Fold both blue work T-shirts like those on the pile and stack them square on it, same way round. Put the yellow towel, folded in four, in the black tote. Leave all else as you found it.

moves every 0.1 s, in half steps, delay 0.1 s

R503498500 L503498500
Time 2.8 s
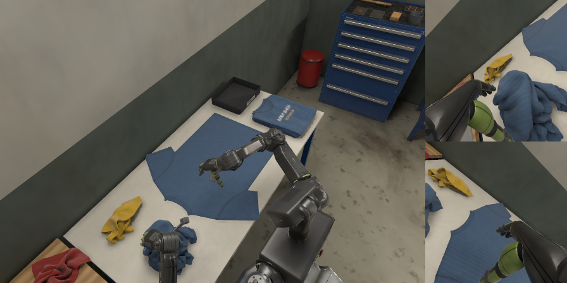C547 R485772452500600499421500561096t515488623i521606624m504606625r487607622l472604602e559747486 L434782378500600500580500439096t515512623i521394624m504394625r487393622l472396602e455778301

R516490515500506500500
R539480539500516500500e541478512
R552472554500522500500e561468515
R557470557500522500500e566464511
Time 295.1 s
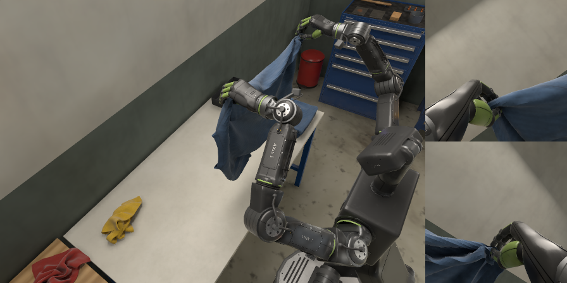C547 R587646541441567545446426540000t516543622i521559625m504558625r487554622l472555609e675689503 L511646440447571547552571452000t516456622i521441625m504442624r487446622l472443609e527677346

B484463500
B487469500
B489476500
B492483500
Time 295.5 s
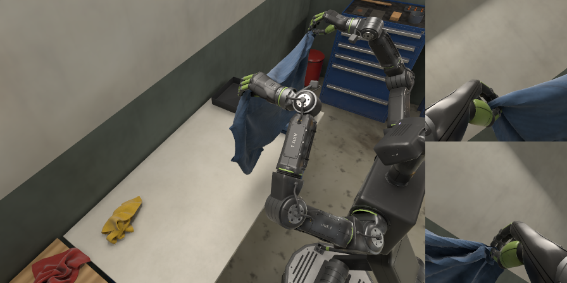C547 R601646548441567545446426540000t516543622i521559625m504558625r487554622l472555609e690689512 L525646448447571547552571452000t516456622i521441625m504442624r487446622l472443609e542677355

B496490500
hold
hold
hold
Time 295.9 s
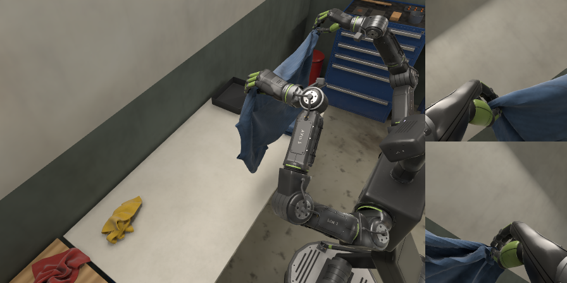C547 R605646550441567545446426540000t516543622i521559625m504558625r487554622l472555609e695689515 L528646450447571547552571452000t516456622i521441625m504442624r487446622l472443609e547677357

hold
hold
hold
hold
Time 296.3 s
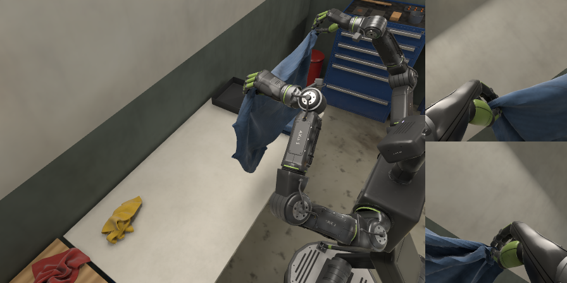C547 R604646550441567545446426540000t516543622i521559625m504558625r487554622l472555609e695690515 L528646450447571547552571452000t516456622i521441625m504442624r487446622l472443609e547677358

hold
hold
R499496496 L498498494
hold
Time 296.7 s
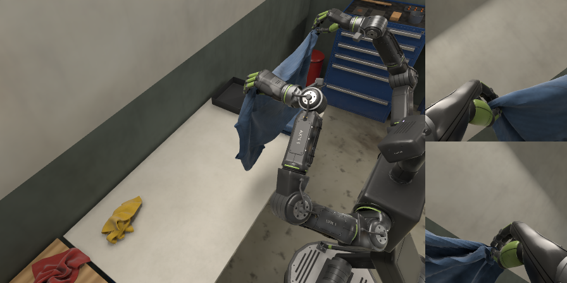C547 R604646550441567545446426540000t516543622i521559625m504558625r487554622l472555609e695689515 L528646450447571547552571452000t516456622i521441625m504442624r487446622l472443609e547677358

hold
hold
L502498496
hold
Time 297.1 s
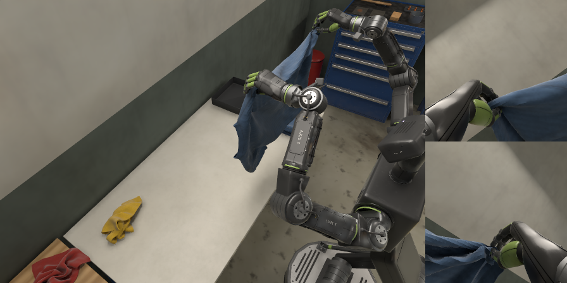C547 R605646551441567545446426540000t516543622i521559625m504558625r487554622l472555609e695689515 L528646450447571547552571452000t516456622i521441625m504442624r487446622l472443609e547677358

hold
hold
hold
hold
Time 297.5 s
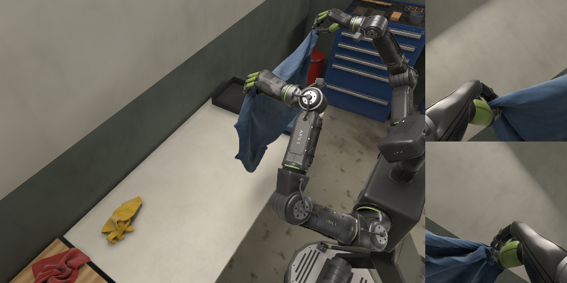C547 R604646550441567545446426540000t516543622i521559625m504558625r487554622l472555609e695689515 L528646450447571547552571452000t516456622i521441625m504442624r487446622l472443609e547677358

hold
hold
hold
R505506474498500497500 L504506472498498497500
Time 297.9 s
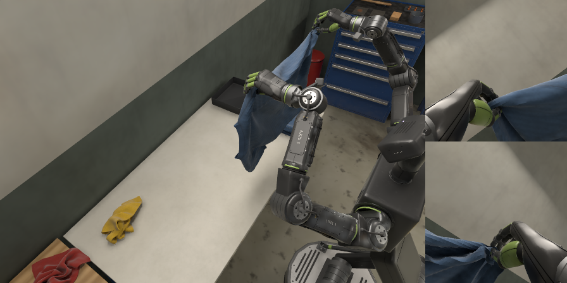C547 R604646550441567545446426540000t516543622i521559625m504558625r487554622l472555609e695689515 L528646450447571547552571452000t516456622i521441625m504442624r487446622l472443609e547677358

R510516453495500494500 L508516450496498495500
R513518443494500492500 L508520437495498494500
R513516443494500492500 L508520437494498492500
R511518447493500490500 L508520440494498492500
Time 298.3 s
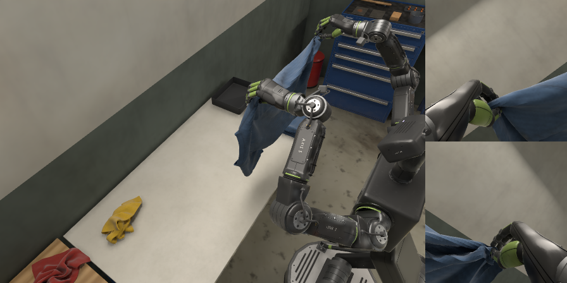C547 R606650542444571542443430543000t516543622i521559625m504558625r487554622l472555609e697690514 L530650440449574544556567451000t516456622i521441625m504442624r487446622l472443609e546679352

R510522450493500490500 L507520445495496494500
R511522447494500492500 L507520445494496492500
R511520447494500492500 L507520442494498492500
R511518447493500490500 L509520441495498494500
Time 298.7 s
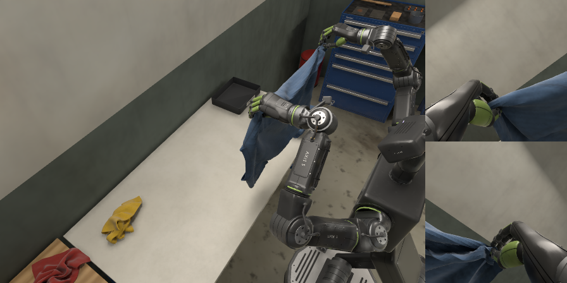C547 R609655531448576539439435546000t516543622i521558625m504558625r487554622l472555609e699690514 L531655428452578540560562450000t516457622i521441625m504442624r487446622l472443609e545682344

R511518444493500490500 L509520441492496493500e505510459
R511518444494500492500e507488492 L509520441492496493500
R511520447494500492500 L509520441494498492500
R512518449493500490500 L508520444494498492500
